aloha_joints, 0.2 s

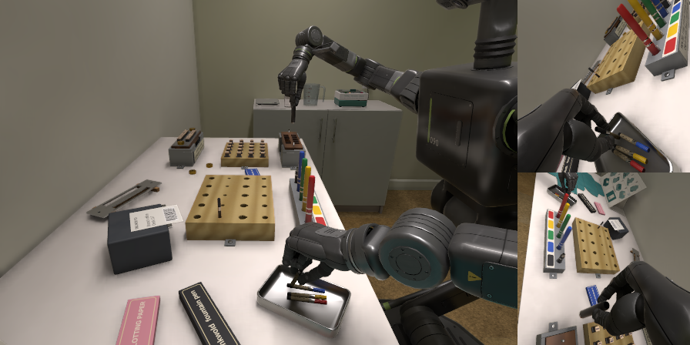R joints 135 84 -101 108 119 -79 -28, 412 -349 242, 0 0 -100, 57 82 0, 2, tips 15 35 124, 16 58 126, 6 45 63, -10 43 56, -22 42 51. L joints 62 83 -70 124 82 -21 -15, 453 243 50, 32 -18 -93, -59 73 -34, 0, tips 15 -36 125, 16 -57 126, 7 -45 63, -10 -43 56, -22 -41 51. Torso joints 181. Base. Camera 522 641 402, 1 -92 -39, -100 -1 1
[1.079, 1.453, -1.213, 2.171, 1.427, -0.365, -0.257, 0.00, 0.015, -0.036, 0.125, 0.016, -0.057, 0.126, 0.007, -0.045, 0.063, -0.010, -0.043, 0.056, -0.022, -0.041, 0.051, 2.352, 1.464, -1.757, 1.881, 2.077, -1.379, -0.487, 0.02, 0.015, 0.035, 0.124, 0.016, 0.058, 0.126, 0.006, 0.045, 0.063, -0.010, 0.043, 0.056, -0.022, 0.042, 0.051, 0.181, 0.000, 0.000, 0.000]

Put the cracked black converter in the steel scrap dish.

[1.079, 1.453, -1.213, 2.171, 1.427, -0.366, -0.257, 0.05, 0.015, -0.031, 0.125, 0.015, -0.062, 0.126, 0.007, -0.045, 0.065, -0.010, -0.042, 0.058, -0.022, -0.041, 0.051, 2.352, 1.463, -1.757, 1.881, 2.077, -1.379, -0.487, 0.00, 0.017, 0.046, 0.121, 0.018, 0.045, 0.122, 0.006, 0.045, 0.063, -0.011, 0.043, 0.056, -0.022, 0.042, 0.051, 0.181, 0.000, 0.000, 0.000]
